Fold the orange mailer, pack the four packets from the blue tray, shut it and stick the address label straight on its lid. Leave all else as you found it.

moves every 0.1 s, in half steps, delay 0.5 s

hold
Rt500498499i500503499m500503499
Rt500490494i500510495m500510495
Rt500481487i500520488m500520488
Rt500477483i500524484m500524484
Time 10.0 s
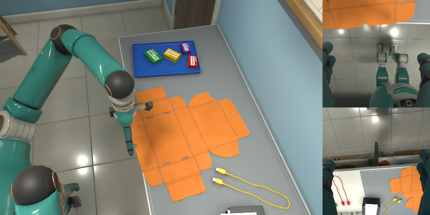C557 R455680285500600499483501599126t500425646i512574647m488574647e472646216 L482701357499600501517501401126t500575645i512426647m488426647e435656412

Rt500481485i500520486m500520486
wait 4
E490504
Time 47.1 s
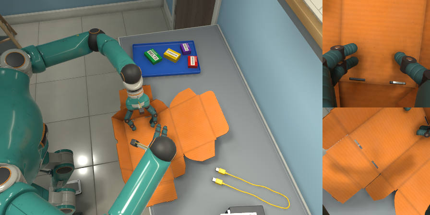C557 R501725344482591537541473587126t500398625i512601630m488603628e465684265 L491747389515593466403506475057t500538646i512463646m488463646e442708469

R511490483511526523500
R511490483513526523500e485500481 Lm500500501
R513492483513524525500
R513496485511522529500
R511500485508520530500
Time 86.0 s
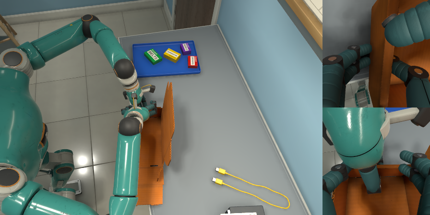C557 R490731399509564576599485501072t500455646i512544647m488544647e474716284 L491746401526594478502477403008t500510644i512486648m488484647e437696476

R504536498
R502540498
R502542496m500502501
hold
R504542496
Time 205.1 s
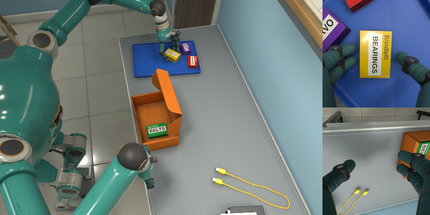C557 R498720331512596525474478594066t500458645i512541647m488540647e442687265 L521746487528594480441500419063t500541645i512461646m488460647e434687518

Lt500488500i500512500m500512500
Lt500498500i500501500m500502500
Lt500489497i500508498m500508498
Lt500477492i500518495m500517495
Lt500467486i500526492m500526492
Lt500469487m500525492
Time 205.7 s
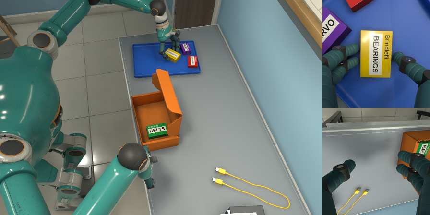C557 R498720331512596525474478594066t500458645i512541647m488540647e442687265 L521746488528594480441500419045t500531645i512470646m488470647e433687518

L500490500t500468487i500527492m500527492
L498468500
L495444495500496500500
L486424482502488502500m500526491
L471426463503482506500
L456450441501478506500
L444474425501474506500
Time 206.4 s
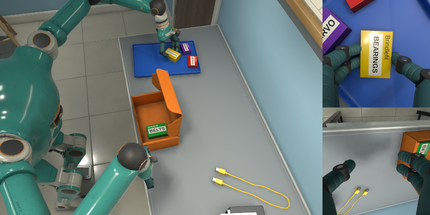C557 R498720331512596525474478594066t500458645i512541647m488540647e442687265 L521743488528594480441500419040t500528644i512471646m488472646e433687518

L439484417503472508500e499482496
L439484415501472508500e509482491
L439484415501472508500e518484486
L439484417501472508500e526484481
L439484419501472508500
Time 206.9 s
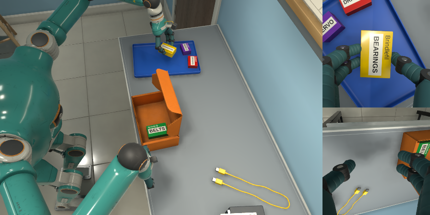C557 R498720331512596525474478594066t500458645i512541647m488540647e442687265 L512729475527595486456500410040t500528644i512471646m488472646e431681519

L441484417501472506500
L447486414501472504500
L458490409500472500500
L473496403499472492500e564480433
L487498399500474484500e567480423
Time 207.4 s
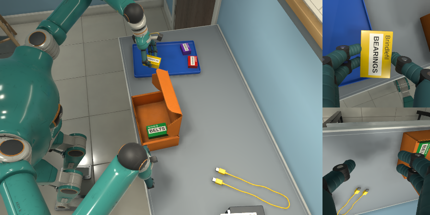C557 R498720331512596525474479594066t500458645i512541647m488540647e442687265 L495724453524597496482500402039t500528644i512471646m488472646e436676514

L495500402501478480500e565480411
L500502407501480476500e558480406
L505500413502486469500e550482403
L509502416506488467500e545484395
L512502418506488467500e538488388
